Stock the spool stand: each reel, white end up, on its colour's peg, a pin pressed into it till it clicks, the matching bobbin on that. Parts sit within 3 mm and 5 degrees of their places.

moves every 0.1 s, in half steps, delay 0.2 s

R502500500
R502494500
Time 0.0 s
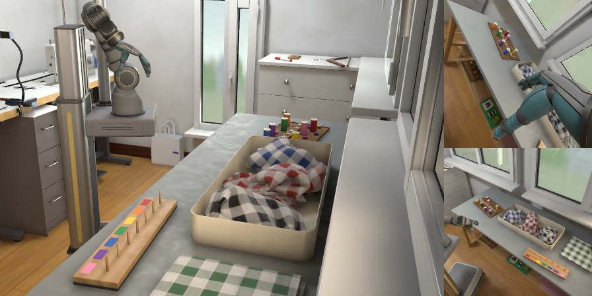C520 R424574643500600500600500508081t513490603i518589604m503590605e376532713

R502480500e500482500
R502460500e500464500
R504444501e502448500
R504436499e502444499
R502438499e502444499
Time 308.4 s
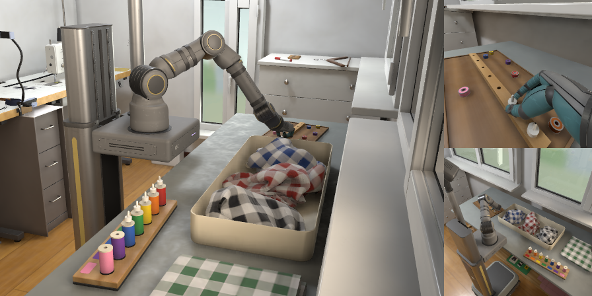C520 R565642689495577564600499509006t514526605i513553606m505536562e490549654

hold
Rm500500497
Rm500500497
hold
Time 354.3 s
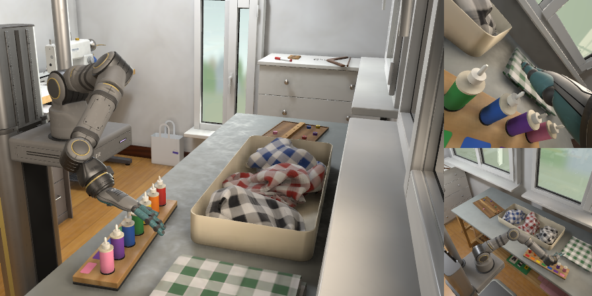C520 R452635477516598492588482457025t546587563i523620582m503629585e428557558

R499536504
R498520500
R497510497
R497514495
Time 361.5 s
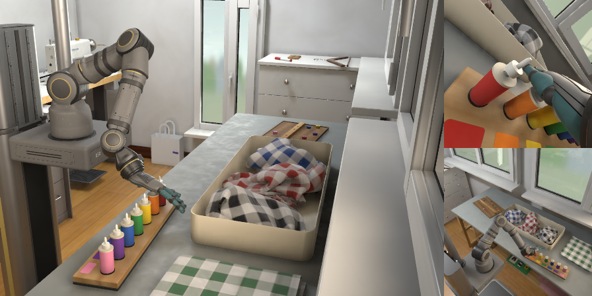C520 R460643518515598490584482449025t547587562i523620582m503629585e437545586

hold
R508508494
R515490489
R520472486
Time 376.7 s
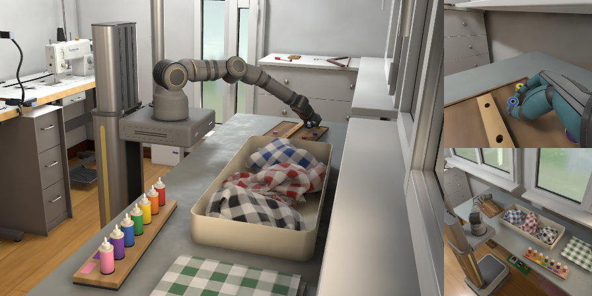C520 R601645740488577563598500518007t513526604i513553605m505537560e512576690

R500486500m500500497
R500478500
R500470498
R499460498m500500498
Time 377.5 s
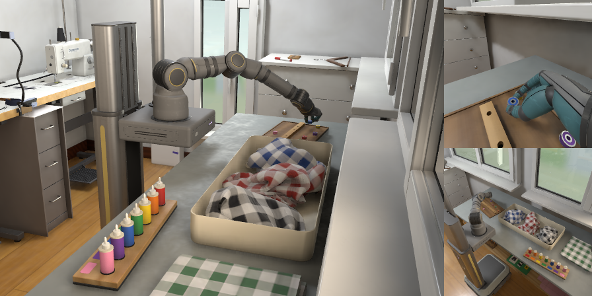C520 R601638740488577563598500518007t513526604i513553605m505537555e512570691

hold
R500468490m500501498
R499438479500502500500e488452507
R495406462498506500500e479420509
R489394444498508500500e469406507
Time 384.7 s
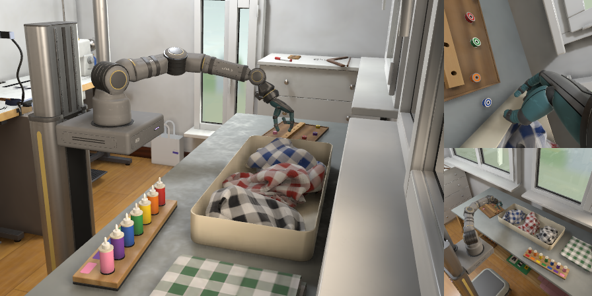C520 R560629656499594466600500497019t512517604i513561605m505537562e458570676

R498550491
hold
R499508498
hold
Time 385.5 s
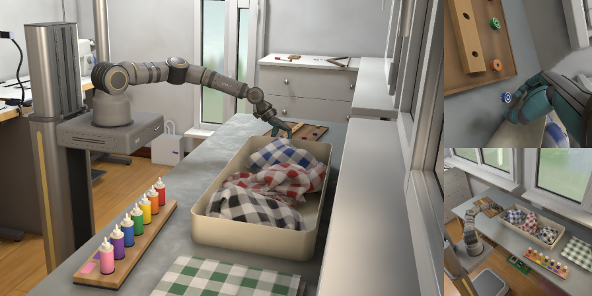C520 R559642654499594466600500498019t512517604i513561605m505537562e458576676

R524520496
R517524498
R509524498
R502522499
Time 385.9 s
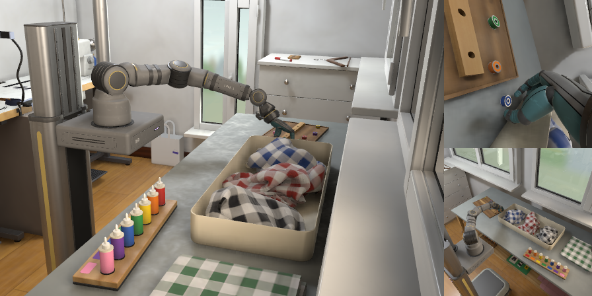C520 R563644654499594466600500498019t512517604i513561605m505537562e461579672

hold
hold
hold
hold
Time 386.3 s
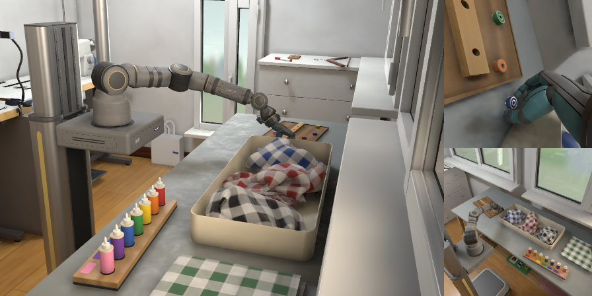C520 R563647654499594466600500498019t512517604i513561605m505537562e461581671

Rt500504500i500496500
hold
R499500498t500504500i500495500
Rt500503500i500495500
Rt500503500i500495500
Rt500503500i500495500
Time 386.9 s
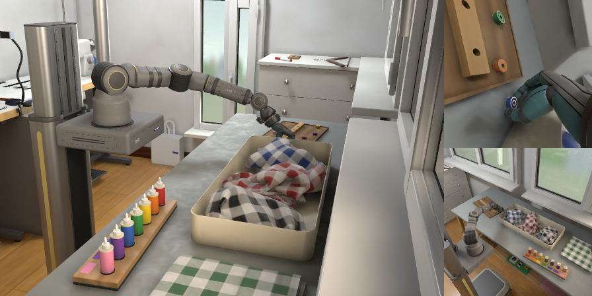C520 R563647654499594466600500498013t513522604i513557605m505537562e461581671

Rt500503500i500494500
Rt500501501i500495500
Rt500503499i501495498
Rt500506498i501493497m500500497
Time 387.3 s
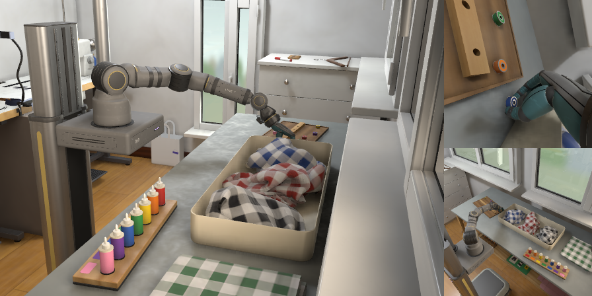C520 R563647654500594466600500498010t513523605i513553606m505537562e461581671

R500498498t501507498
R500494498t501509498i501493498
R500486498t501505499i501495499m500500497
R500478498
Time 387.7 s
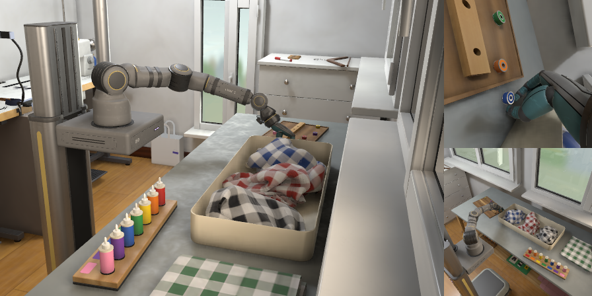C520 R563647654499594466600500498001t513529603i514547604m505537560e461581671

R498470500t499496502i499505502m500500503
R498460500t499499502i499502502
R500462500t499500502m500500504
R500474498t500504500i500497500
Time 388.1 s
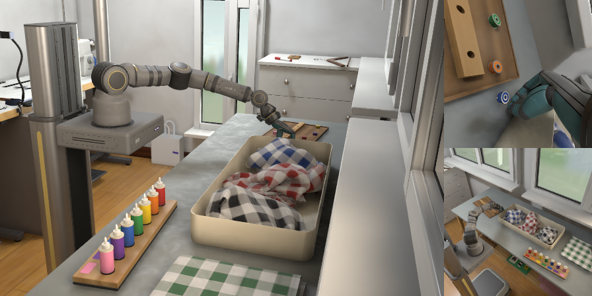C520 R563643654499594466600500498002t513528604i513548605m505536561e461579672

Rt500506500i501495500
Rt500506500
Rt500505500i501496500
Rt500504500i500497499
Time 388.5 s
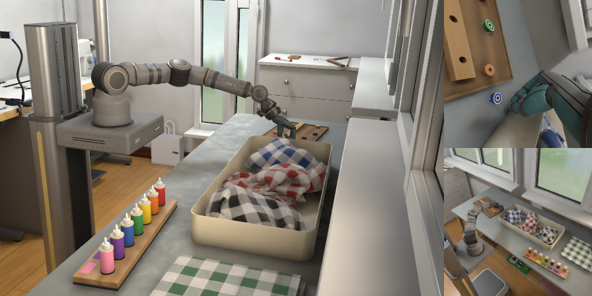C520 R563640654499594466600500498000t513533605i514544606m505537562e461577672

Rt500497501i499506502m500500505
Rt499482502i499522502m499504519
Rt499468501i502537502m499524537
Rt501462498i505536499m500543537
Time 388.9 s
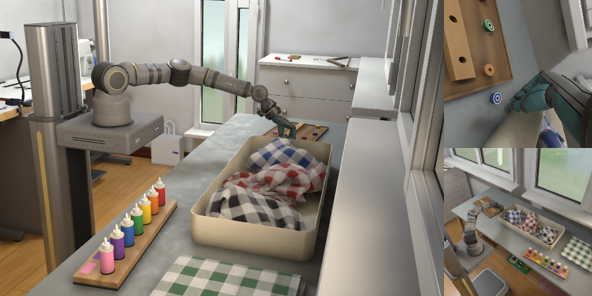C520 R563640654499594466600500498000t512530606i514549607m505536569e461577672

Rt501471496i505525497m500549523
Rt501483496i504515497m501534507
Ri503509498
hold
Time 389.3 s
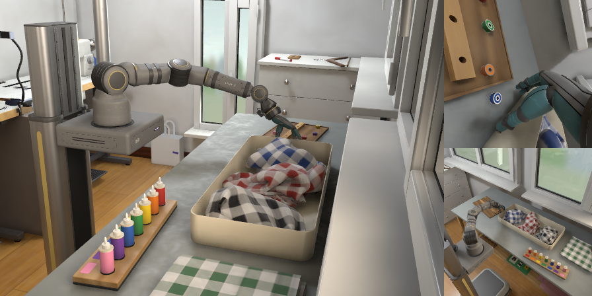C520 R563640654499594466600500498078t513493604i518582606m504584606e461577672

Rt500507501i501499500m501497500
R498500500507504498500t500513502i500491501m500490500
R498500501513508497500t500516501i500486501m500489500
R497502503520510495500t500512500i500488500m500489500
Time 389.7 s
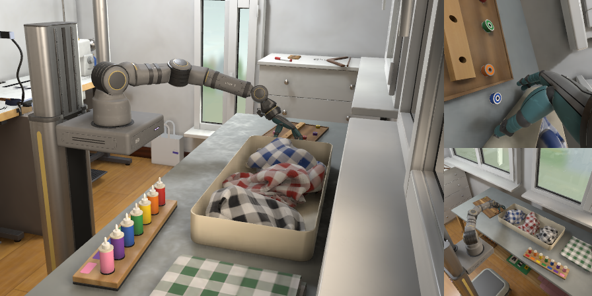C520 R563640654499594466600500497076t513496604i520584605m505585606e461577672

R499502504520510495500t500509500i500490500m500488500
R499502504520510495500t500511500i500490500m500488500
R499502504520510495500t500508500i500489500m500488500
R498502501520510495500i500496500m500495500
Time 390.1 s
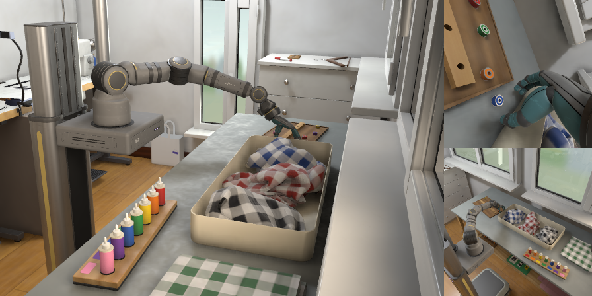C520 R563641655501597477600497492047t513510605i520570606m505570606e461575672

R497502503520510495500t500504500i500495500m500494500
R497502503520510495500t500502499m500498499
R497502503520512495500t500506499i500495499m500496499
R500500502520512495500t500501500i500498500m500499500
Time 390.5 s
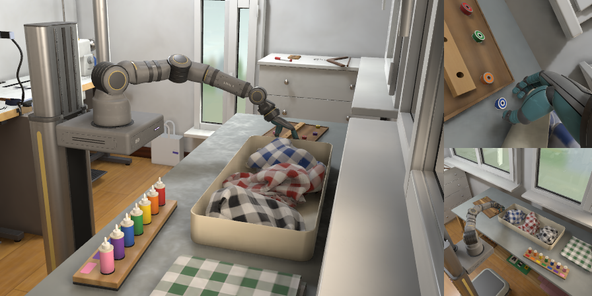C520 R562641656502599488599496485033t513517605i520562606m505562605e460573672

R498504501520510495500i500500499
R500506502i500501500
R498508500
R500510500502502499500
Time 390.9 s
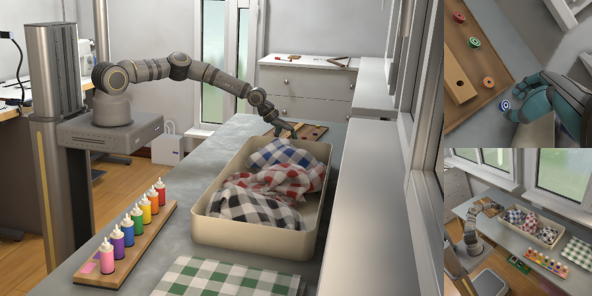C520 R562642657505600498598495479031t513518605i520561605m505561605e461570671

R498514500
R500516500
R498516500
R500514498
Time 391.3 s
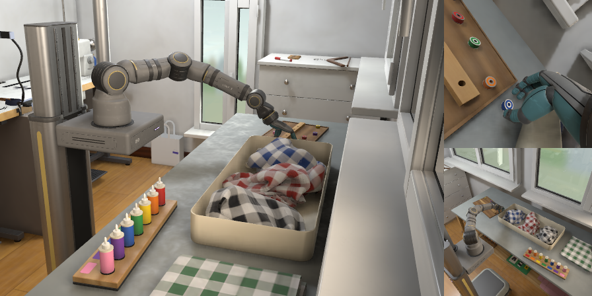C520 R562644658505600499597495478031t513518605i520561605m505561605e461571671

R499512498
R500510498
R499508498
hold
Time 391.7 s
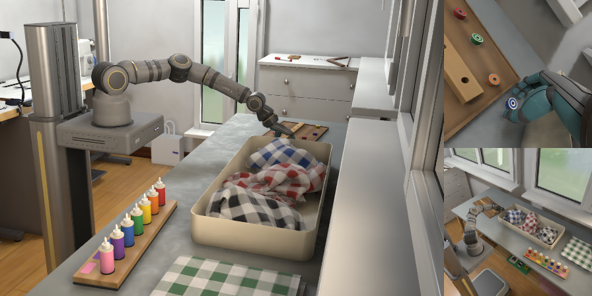C520 R562646658505600499597495478031t513518605i520561605m505561605e461573671

hold
hold
R500502498t500504500i500497500m500496500
R500504498t500505500i500495500m500495500
Rt500505500m500495500
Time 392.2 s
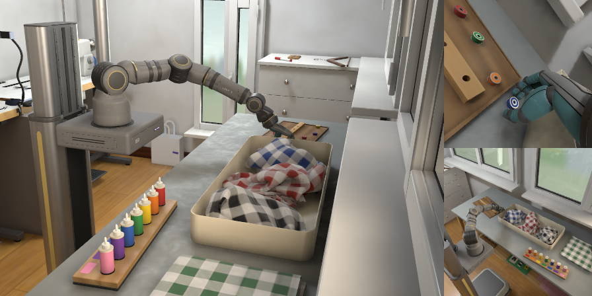C520 R562647658505600499597495478030t513518605i520561605m505561605e461573671

Rt500506500i500495500m500495500
Rt500506500i500495500m500495500
Rt500506500i500495500m500495500
Rt500507500i500495500m500495500
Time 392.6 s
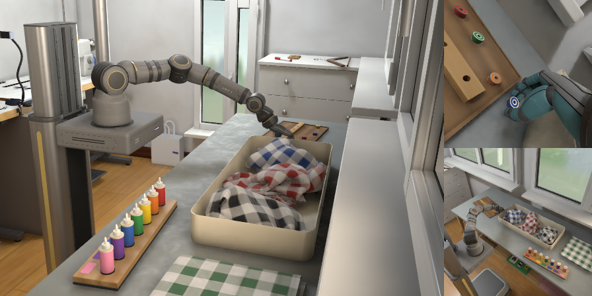C520 R562647658505600499597495478020t513522605i520554605m505554605e461573671

Rt500507499i500495500m500495500
Rt500502499i500495500m500500499
Rt500506498i500499499m500498498
Rt500511497i499498499m500496498
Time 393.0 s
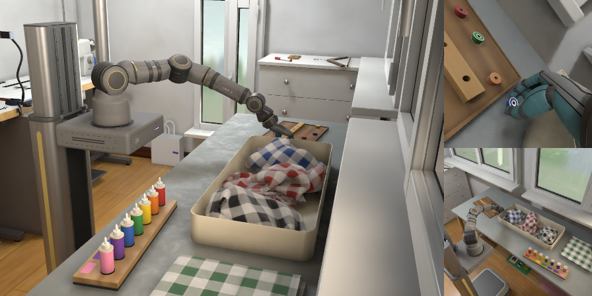C520 R562647658505600499597495478015t513523605i520550606m505551606e461573671

Rt501513497i499498498m500495498
Ri499497499
Ri499496499
R501500496
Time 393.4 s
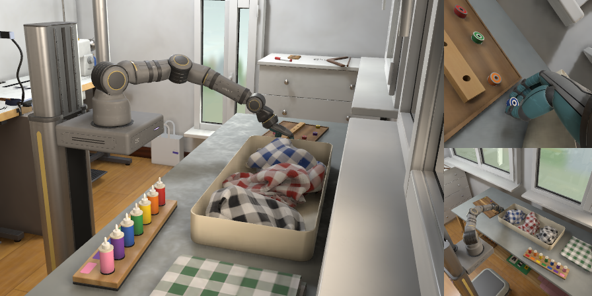C520 R562647658505600499597495478013t513525605i520550605m505551605e461573671

R500494498
R500486498
R500476498t500509498
R500464498t500508498i500497499m500496499
